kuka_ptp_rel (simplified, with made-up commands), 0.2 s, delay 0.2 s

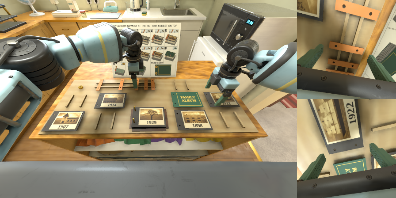R joints 111 56 -84 101 -92 94 -46, 507 -320 61, -2 -2 -100, -100 -1 2, 106. L joints 122 9 -103 58 -79 83 -41, 621 71 62, 1 0 -100, 100 1 1, 106. Torso joints 417. Base. Head 0 52. Camera 183 0 437, 62 0 -79, 0 -100 0

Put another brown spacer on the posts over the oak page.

R: PTP_REL {A1 0.01, A2 0.07, A3 0.01, A4 0.12, A5 0.00, A6 0.00, A7 0.05}
L: PTP_REL {A1 -0.90, A2 -0.05, A3 -0.31, A4 -0.11, A5 -0.50, A6 -0.86, A7 0.00}
